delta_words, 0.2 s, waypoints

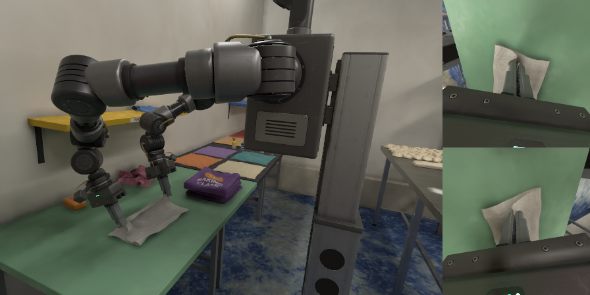R -184 413 924, 35 89 -28, 85 -43 -29, 3. L -278 414 699, 45 89 -4, -81 42 40, 3. Base. Camera 467, 1 23 97, 100 -6 0

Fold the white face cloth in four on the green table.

R left 11 down 18 away 5 tipnear 1 tipright 2 close 3 L left 11 down 18 away 5 tipnear 1 tipright 2 close 2 B500500500
